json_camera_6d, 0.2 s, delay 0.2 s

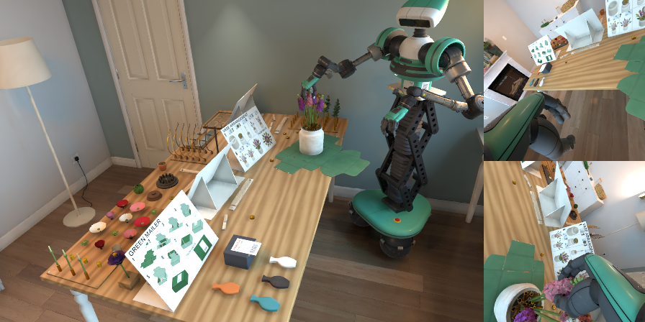R 401 -375 2104, 15 71 69, -95 30 -10, 23, tips 15 29 124, 24 66 125, 6 67 125, -10 43 56, -22 42 51. L 740 -146 1778, 9 86 50, 93 -25 26, 28, tips 15 -25 124, 24 -68 126, 6 -69 125, -10 -40 66, -21 -39 60. Base. Camera 1152, -9 -86 -50
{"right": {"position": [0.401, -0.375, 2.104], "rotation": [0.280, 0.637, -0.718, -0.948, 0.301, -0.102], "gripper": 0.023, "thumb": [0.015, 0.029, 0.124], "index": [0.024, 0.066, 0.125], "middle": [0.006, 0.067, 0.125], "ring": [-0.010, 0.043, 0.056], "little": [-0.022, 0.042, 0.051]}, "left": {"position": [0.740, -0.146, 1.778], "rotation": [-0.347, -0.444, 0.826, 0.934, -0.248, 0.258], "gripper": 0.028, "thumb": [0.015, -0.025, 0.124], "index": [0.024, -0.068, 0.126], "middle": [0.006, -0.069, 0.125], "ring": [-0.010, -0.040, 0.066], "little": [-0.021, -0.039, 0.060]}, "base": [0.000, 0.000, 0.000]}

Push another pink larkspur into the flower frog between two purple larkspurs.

{"right": {"position": [0.404, -0.369, 2.110], "rotation": [0.280, 0.637, -0.718, -0.948, 0.301, -0.102], "gripper": 0.008, "thumb": [0.017, 0.051, 0.117], "index": [0.022, 0.055, 0.122], "middle": [0.006, 0.056, 0.121], "ring": [-0.010, 0.044, 0.056], "little": [-0.021, 0.042, 0.051]}, "left": {"position": [0.740, -0.146, 1.778], "rotation": [-0.344, -0.444, 0.827, 0.934, -0.248, 0.256], "gripper": 0.028, "thumb": [0.015, -0.025, 0.124], "index": [0.024, -0.068, 0.126], "middle": [0.006, -0.069, 0.125], "ring": [-0.010, -0.041, 0.066], "little": [-0.021, -0.039, 0.060]}, "base": [0.000, 0.000, 0.000]}
